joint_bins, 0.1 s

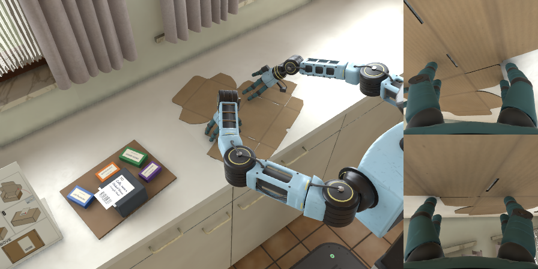R joints 83 11 -102 35 -67 32 73, 756 -71 28, 59 42 -69, -53 84 6, 112, tips 18 -67 131, 19 66 131, -19 66 131, -19 -66 131. L joints 84 30 -90 66 -97 70 123, 640 172 22, 25 -11 -96, 8 99 -9, 112, tips 18 68 130, 19 -66 131, -19 -66 131, -19 66 131. Torso joints 734. Base. Camera -144 752 1119, 56 -34 -76, -57 -82 -5

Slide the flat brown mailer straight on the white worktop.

134 134 120 142 122 127 143 255 128 128 128 128 128 128 128 128 128 128 128 128 128 131 128 134 127 128 129 239 128 128 128 128 128 128 128 128 128 128 128 128 128 128 128 128
